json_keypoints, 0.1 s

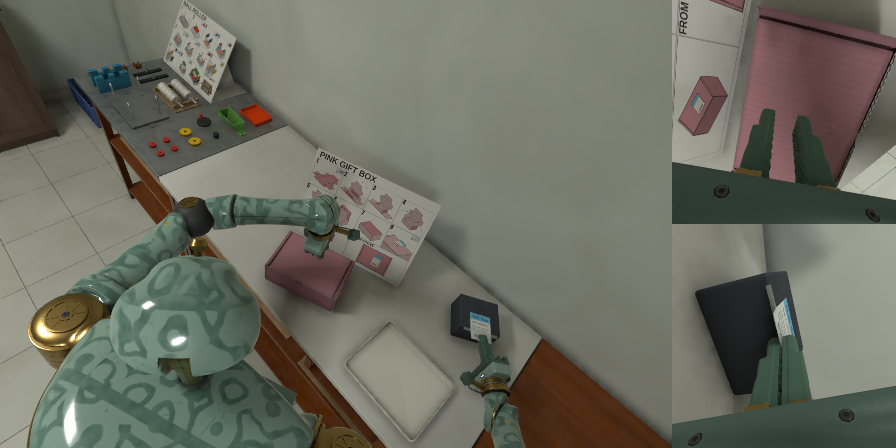R 588 -531 78, 95 29 -14, 14 2 99, 0. L 583 -19 159, 24 -7 -97, -97 1 -24, 18. Base. Camera 9 -158 981, 63 13 -76, 39 -90 17
{"right": {"points": [474.4, -565.9, 94.8, 586.7, -531.3, 68.4, 589.4, -530.8, 88.6]}, "left": {"points": [554.2, -10.7, 275.5, 564.2, -19.1, 154.8, 600.8, -19.4, 163.7]}, "base": [0.0, 0.0, 0.000]}

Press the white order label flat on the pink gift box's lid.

{"right": {"points": [474.4, -565.4, 93.5, 586.3, -530.7, 65.3, 589.5, -530.2, 88.0]}, "left": {"points": [554.9, -10.6, 275.0, 566.5, -19.1, 154.6, 600.2, -19.4, 162.9]}}
